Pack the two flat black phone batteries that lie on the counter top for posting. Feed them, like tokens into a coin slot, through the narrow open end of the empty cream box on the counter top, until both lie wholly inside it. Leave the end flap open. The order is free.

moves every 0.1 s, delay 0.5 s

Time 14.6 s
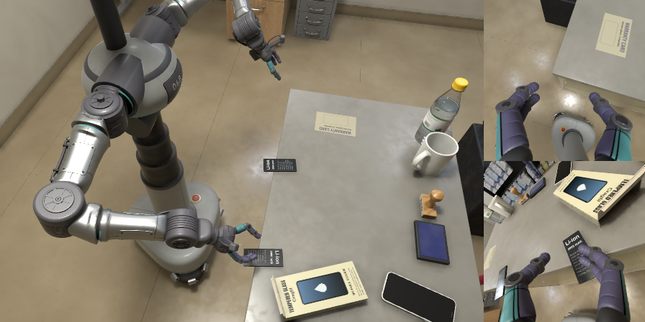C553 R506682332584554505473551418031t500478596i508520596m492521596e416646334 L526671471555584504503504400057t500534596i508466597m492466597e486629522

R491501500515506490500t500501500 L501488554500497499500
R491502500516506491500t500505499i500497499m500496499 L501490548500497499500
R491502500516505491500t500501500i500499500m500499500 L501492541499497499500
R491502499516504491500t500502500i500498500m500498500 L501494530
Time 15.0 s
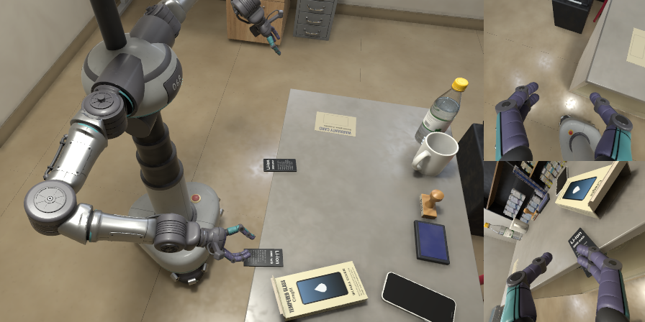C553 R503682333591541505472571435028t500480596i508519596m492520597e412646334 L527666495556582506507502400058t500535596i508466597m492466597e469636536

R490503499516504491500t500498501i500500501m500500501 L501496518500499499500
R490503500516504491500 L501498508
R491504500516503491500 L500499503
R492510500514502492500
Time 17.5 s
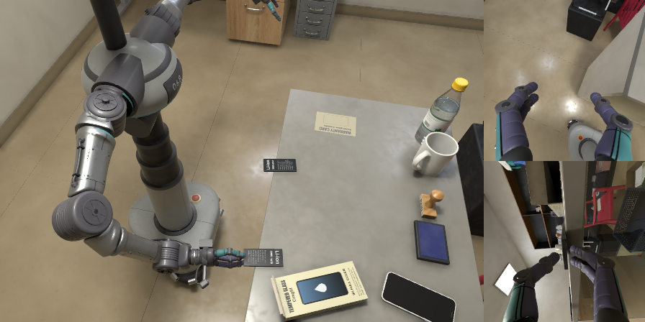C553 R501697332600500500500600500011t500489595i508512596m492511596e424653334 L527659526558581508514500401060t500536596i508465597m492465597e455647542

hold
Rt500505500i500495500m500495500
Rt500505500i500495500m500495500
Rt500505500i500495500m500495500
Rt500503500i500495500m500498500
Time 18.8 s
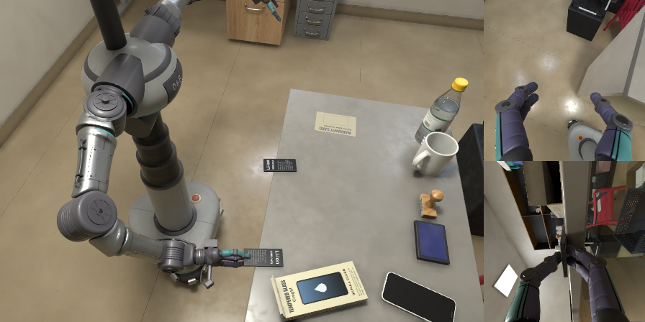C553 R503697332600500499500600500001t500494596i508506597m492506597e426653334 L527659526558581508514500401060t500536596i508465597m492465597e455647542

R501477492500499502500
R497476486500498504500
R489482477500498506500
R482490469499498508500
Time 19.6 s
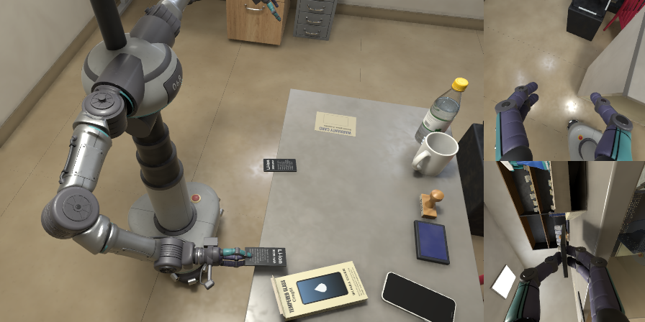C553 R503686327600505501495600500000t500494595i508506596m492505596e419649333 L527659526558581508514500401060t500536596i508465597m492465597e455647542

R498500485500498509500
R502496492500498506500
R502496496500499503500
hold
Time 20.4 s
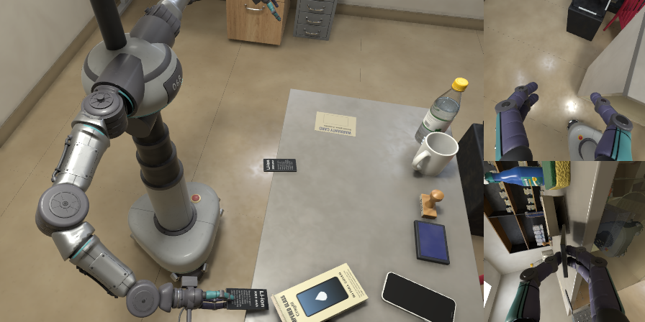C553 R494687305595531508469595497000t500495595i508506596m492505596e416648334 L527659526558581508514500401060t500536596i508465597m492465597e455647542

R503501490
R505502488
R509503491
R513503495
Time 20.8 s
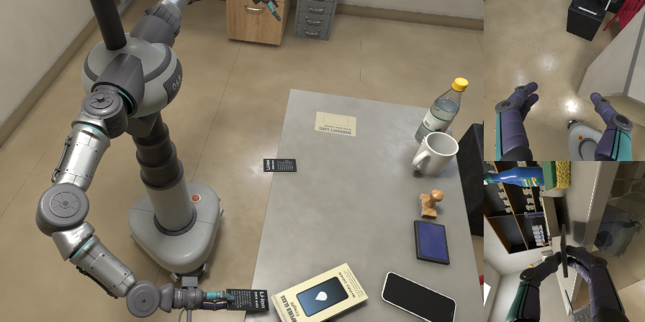C553 R494687305595531508469595497000t500495595i508506596m492505596e416648334 L527659526558581508514500401060t500536596i508465597m492465597e455647542

R515503499
R515503502500500499500
R513503506
R511502509
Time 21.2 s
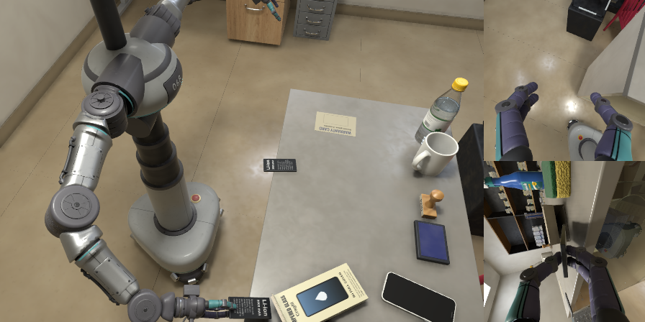C553 R496687301595531508469595497000t500495595i508506596m492505596e420648333 L527659526558581508514500401060t500536596i508465597m492465597e455647542

R507501511
R503500513
R500500513
R500500514
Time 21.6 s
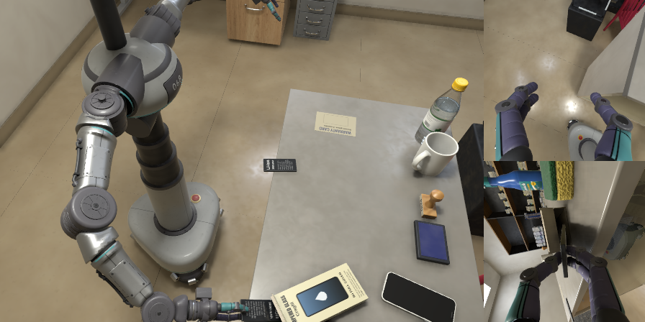C553 R502689301595530508470595497000t500495595i508506596m492505596e428650334 L527659526558581508514500401060t500536596i508465597m492465597e455647542

R499499514
R499499513
R499499509
R499500506
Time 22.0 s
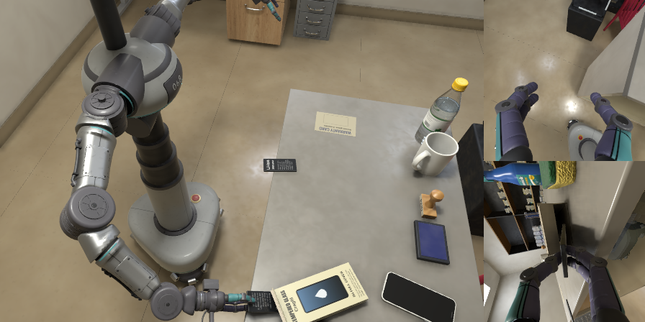C553 R505689306595530508470595497000t500495595i508506596m492505596e427650333 L527659526558581508514500401060t500536596i508465597m492465597e455647542

R500500503
hold
hold
hold
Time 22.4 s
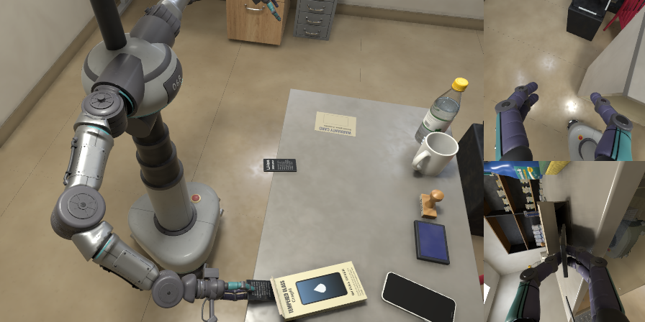C553 R505689311595530508470595497000t500495595i508506596m492505596e423649333 L527659526558581508514500401060t500536596i508465597m492465597e455647542

R501499499
R504500498
R507501496
R510501494
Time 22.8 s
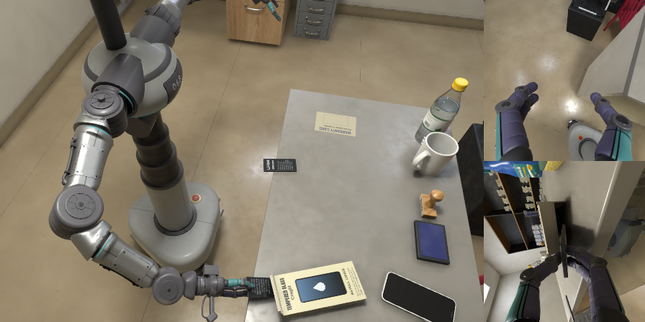C553 R505689312595530508470595497000t500495595i508506596m492505596e422649333 L527659526558581508514500401060t500536596i508465597m492465597e455647542

R511500493
R511500494
R508501495
R505501497500500501500t500513493i500490495m500489495
R503500499t500505498i500496499m500496499
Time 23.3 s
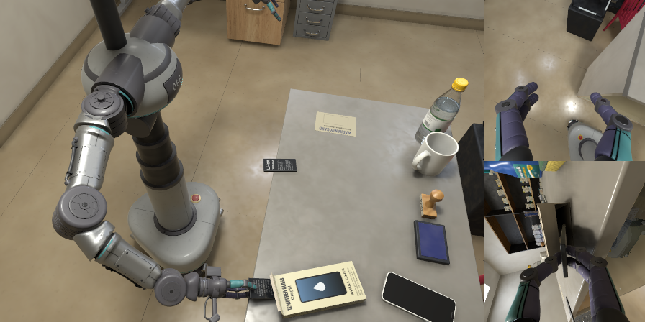C553 R506690311595530508470595497000t500495595i508506596m492505596e424649333 L527659526558581508514500401060t500536596i508465597m492465597e455647542

R501499500t500499500i500501500m500501500
hold
Rt500499499m500501499
Ri500501500
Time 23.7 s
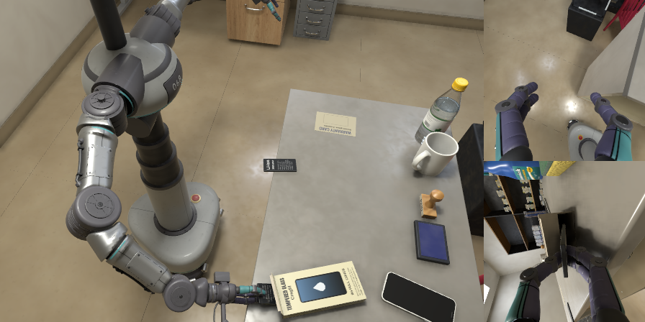C553 R511690309595530508470595497000t500495595i508506596m492505596e430650334 L527659526558581508514500401060t500536596i508465597m492465597e455647542

Rt500497500i500503500m500503500
hold
Rt500498500
hold
R496500499
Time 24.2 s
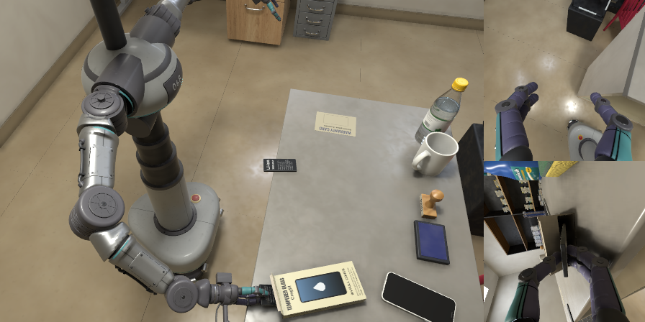C553 R511690309595531508469595497004t500492596i508507597m492507597e431650334 L527659526558581508514500401060t500536596i508465597m492465597e455647542

R476500497t500497500i500502500m500503500
R459499496t500498501m500502500
R466494498t500495501i500504500m500504500
R484490502500499499500
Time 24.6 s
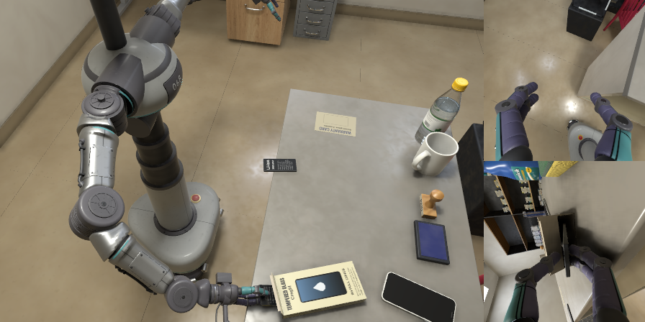C553 R511690309595531508469595497009t500490595i508510597m492510597e431650334 L527659526558581508514500401060t500536596i508465597m492465597e455647542

R494487509500497497500t500497500i500503500
R494486517501494496500t500499500i500501500
R493490529502492494500t500499500i500501500m500501500
R494495538503490491500
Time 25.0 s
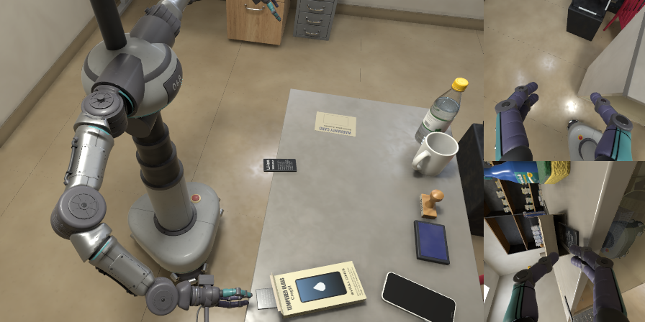C553 R500690307595531508469595497013t500488596i508512597m492512597e423649333 L527659526558581508514500401060t500536596i508465597m492465597e455647542

R495500545504489490500
R497505549505490491500t500499500i500501500m500501500
R499508550506492492500
R502509551506495493500
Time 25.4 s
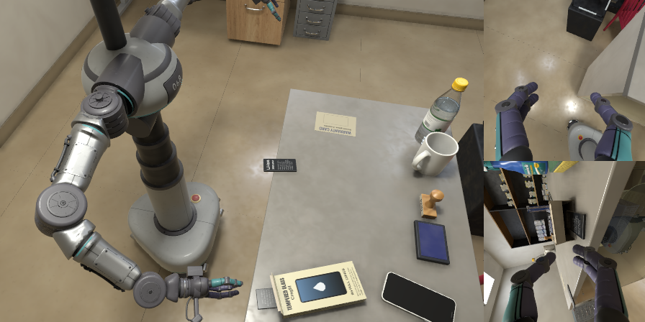C553 R497684313595527514474596496019t500484596i508515597m492515597e415647334 L527659526558581508514500401060t500536596i508465597m492465597e455647542

R504510552506498494500
R505511551506500495500
R507512551505503497500
R509512551504506498500e531511500
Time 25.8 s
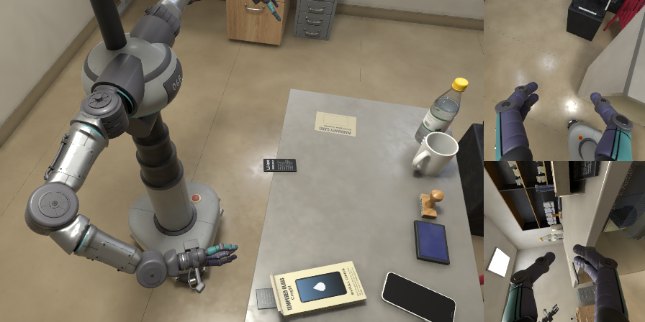C553 R495685333595512529487599500021t500484596i508516597m492516597e411648335 L527659526558581508514500401060t500536596i508465597m492465597e455647542

R511511551501508499500e535519503
R512510550499510499500e542522507
R512508550497512499500e548525513
R512508550495513500500
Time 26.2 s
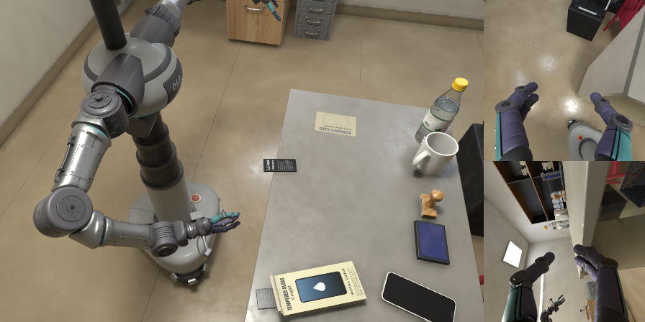C553 R496689355595501532496599509022t500483596i508516597m492516597e416649334 L527659526558581508514500401060t500536596i508465597m492465597e455647542

R511507545493512501500
R510505539493511501500
R507503528495508500500
R504502518496505500500
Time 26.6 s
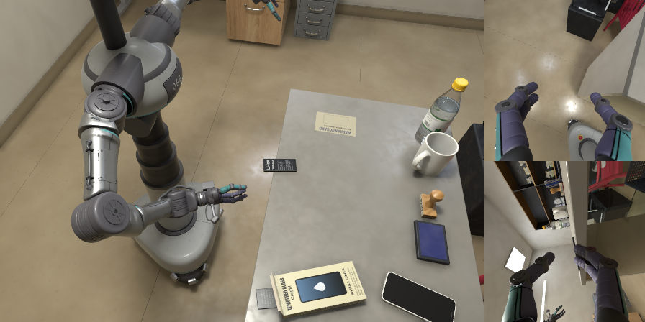C553 R501694377598498520499599511022t500483596i508516597m492516597e432656335 L527659526558581508514500401060t500536596i508465597m492465597e455646542

R502500508
R501500502
hold
hold
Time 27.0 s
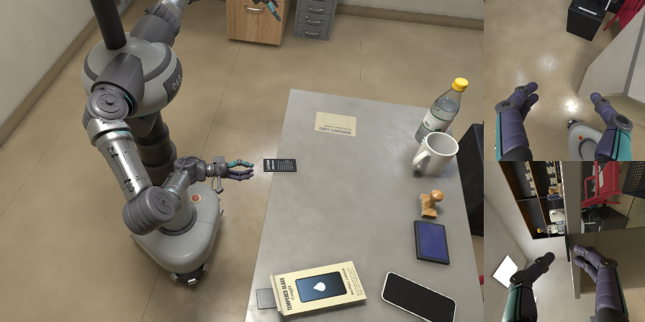C553 R505696394600500504500600503022t500483596i508516597m492516597e451668345 L527659526558581508514500401060t500536596i508465597m492465597e455646542

R502500500t500501500i500499500m500499500
R506500500t500502500i500498500m500498500
R511499500t500505498i500496499m500496499
R515499500t500502500i500499500m500498500
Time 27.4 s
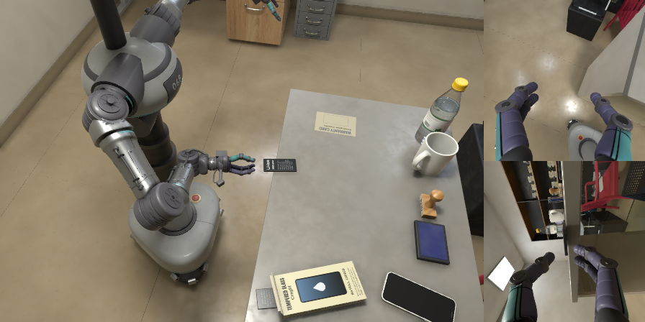C553 R506697398600500500500600500022t500483596i508516597m492516597e455671350 L527659526558581508514500401060t500536596i508465597m492465597e455646542

R517500499t500503499i500498499m500497499
R516500499t500499500i500500501m500500501
R512500500t500499500m500501500
R508500500m500501500
hold
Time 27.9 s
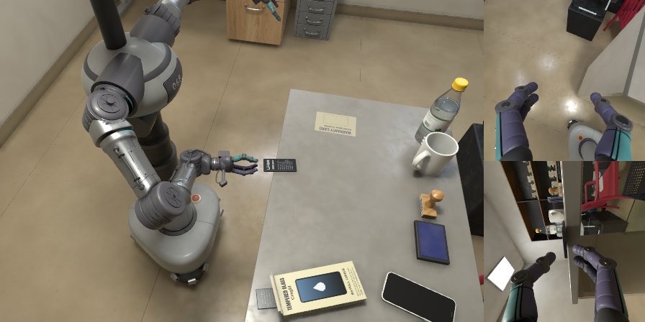C553 R509697398600500500500600500018t500485596i508514597m492514597e456670350 L527659526558581508514500401060t500536596i508465597m492465597e455646542

Ri500500499
Rt500501500i500497499m500499500
Rt500504500i500494499m500495500
Ri500495500
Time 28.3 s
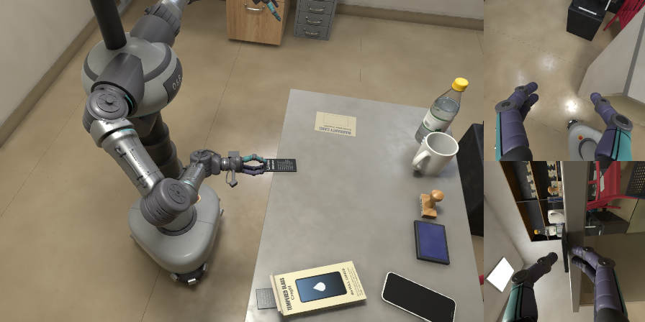C553 R515697398600500500500600500016t500486595i508514597m492513597e458670352 L527659526558581508514500401060t500536596i508465597m492465597e455646542

Rt500504500i500496500m500495500
Rt500504500i500496500m500495500
Rt500504500i500495500m500495500
Rt500504500i500495500m500495500
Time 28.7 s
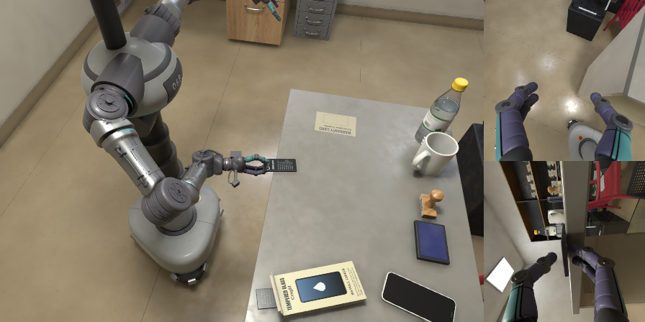C553 R516697398600500500500600500015t500486596i508512597m492513597e459669352 L527659526558581508514500401060t500536596i508465597m492465597e455646542

Rt500501501i500497500m500495500
Rt500504498i500496498m500496498
Rt500512493i500491495m500492495
Rt500518488i500487492m500487492
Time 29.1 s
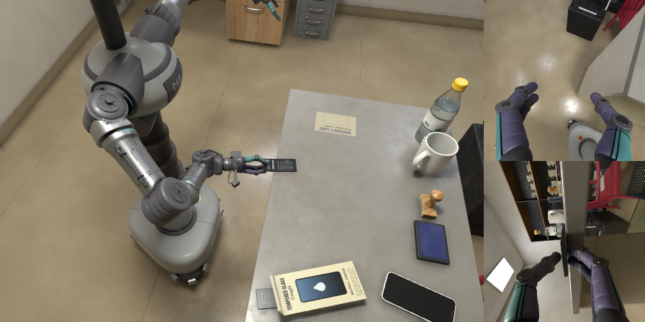C553 R516697398600500500500600500005t500491596i508507597m492507597e459669352 L527659526558581508514500401060t500536596i508465597m492465597e455646542

hold
Rt500517490i500486493m500486493
R501498500t500516491
R502494500
R503488499
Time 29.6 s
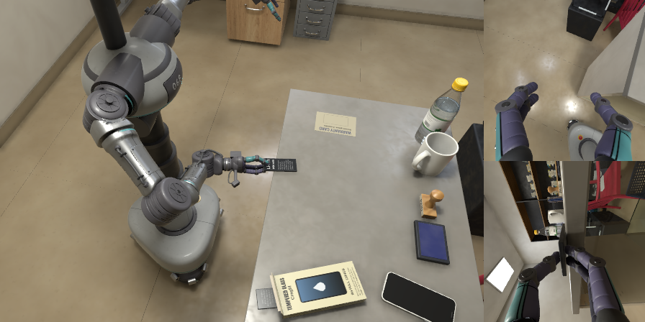C553 R516697398600500500500600500001t500493596i508505597m492505597e459669352 L527659526558581508514500401060t500536596i508465597m492465597e455646542

R504483497
R502479492500500501500
R497479485500499502500
R490485475500499503500
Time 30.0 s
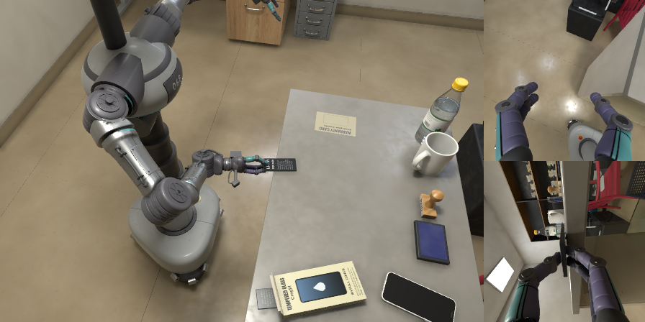C553 R516697398600500500500600500000t500494595i508505596m492505596e459669352 L527659526558581508514500401060t500536596i508465597m492465597e455646542

R483492466500499503500
R478498459500499502500
R476503455500499502500
R476505452500499503500
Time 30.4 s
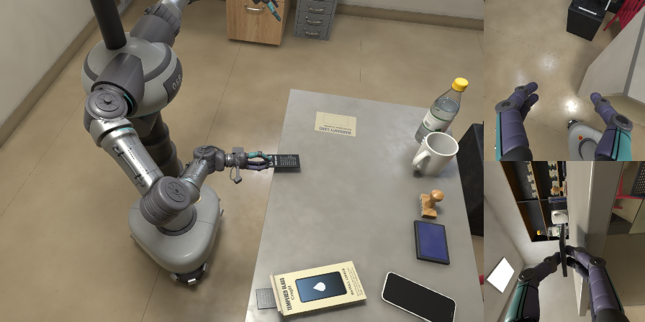C553 R518690397600501500499600500000t500494595i508505596m492505596e458665349 L527660527558581508514500401060t500536596i508465597m492465597e455646542

R477504451500499503500
R479503451500499503500
R481502450500499503500
R483500449500498504500
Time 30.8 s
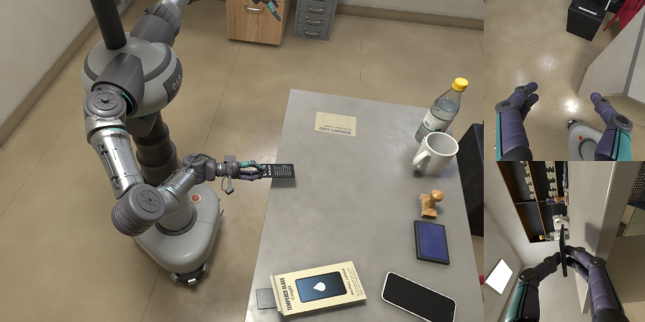C553 R511686383600505502495600500000t500494595i508505596m492505596e446657339 L527659526558581508514500401060t500536596i508465597m492465597e455646542

R484498448500498504500
R486497448500498504500
R487496448500498504500
R487494448500499505500
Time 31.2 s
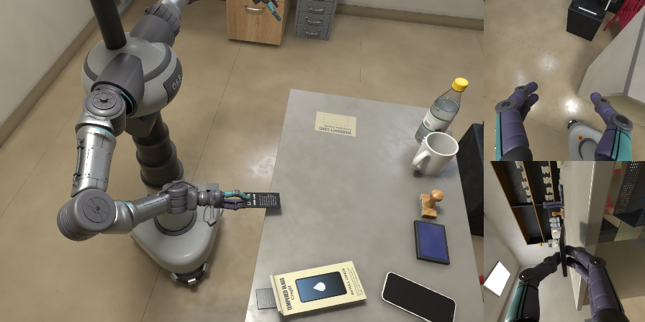C553 R502688362600509503491600500000t500494595i508505596m492505596e424651333 L527659526558581508514500401060t500536596i508465597m492465597e455646542

R487493449500499505500
R489493452500498505500
R492495457500498505500
R498500467
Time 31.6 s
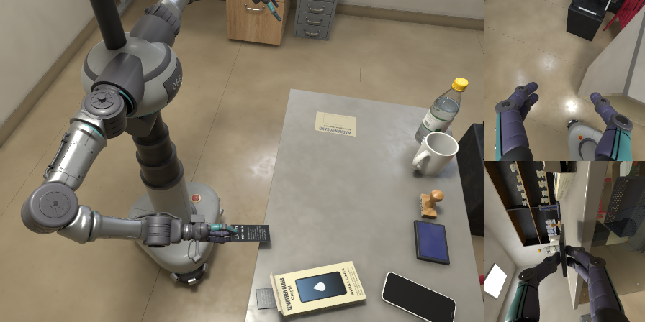C553 R495688340599515506485599499000t500494595i508505596m492505596e409647335 L527659526558581508514500401060t500536596i508465597m492465597e455646542

R504504477500499502500
R508506488
R509506495
hold
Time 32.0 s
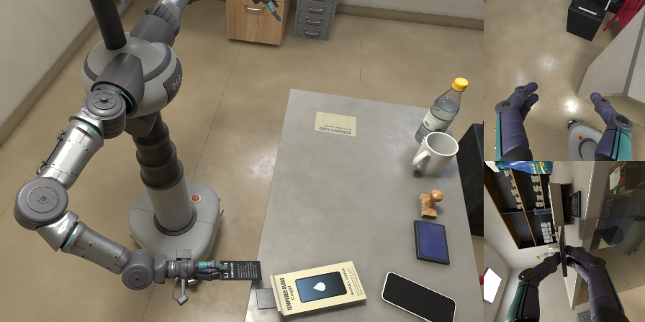C553 R490685317597522508478598498000t500494595i508505596m492505596e407645335 L527659526558581508514500401060t500536596i508465597m492465597e455646542

R502501501
hold
hold
R502500500
